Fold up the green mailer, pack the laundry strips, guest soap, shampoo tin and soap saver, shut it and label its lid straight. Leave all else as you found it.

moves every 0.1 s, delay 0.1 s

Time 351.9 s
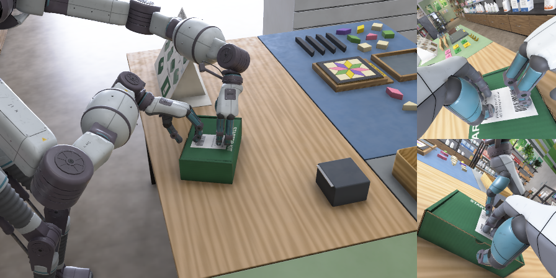C535 R472713551530595495593469481040t521528653i530588654m506588654e407666446 L498710543487599493497507600017t523458652i530420655m506422653e431650655

R496480500
R487471501e503490497
R479472498i500499500e501490494 L500506501
R482477482502501500500e490488480 L498497502501501502500
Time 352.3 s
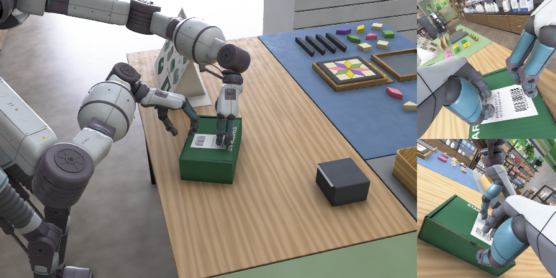C535 R468704551529595495594470482040t521528653i530589655m506588655e408664445 L498710543487599493497507600017t523458652i530420655m506422653e431649655

R489485464504501501500e476485463 L494488503503502501500
R495487452505502500500e466479454 L481488503504502496500t499503501
R496489448506502500500e460475452 L470497504504501491500t500502501i500499500m500499500
R496489448506502500500e456473453 L475511504502500492500
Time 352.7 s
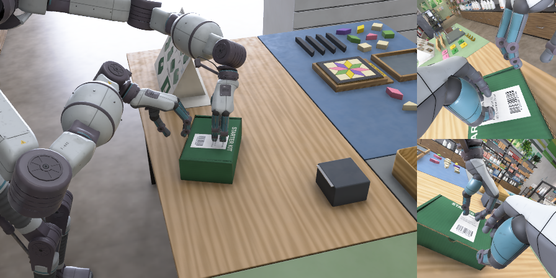C535 R464697536530596500593471478040t521528653i530588655m506588655e399658431 L493707545490599497499503600023t521464653i530420655m506420655e431646658

R497490449505502500500e454471456 L489518503501500496500t500501500
R499490449505502500500e452469459 L499515501
R500492448506502500500e451466463 L502508499
R499492447506502500500 L501509500
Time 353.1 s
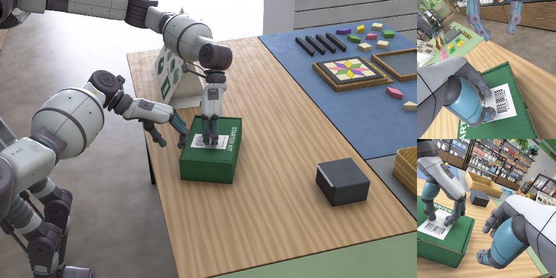C535 R463692514530595507593473473040t521528653i530588655m506588655e380645412 L489710546497600499500501600025t522465653i530419655m506420654e428647664

R499491451505501500500 L501507501m499499501
R499494470503501500500 L500498501t498499500m499498501
L496489501
R502500500 L484489504
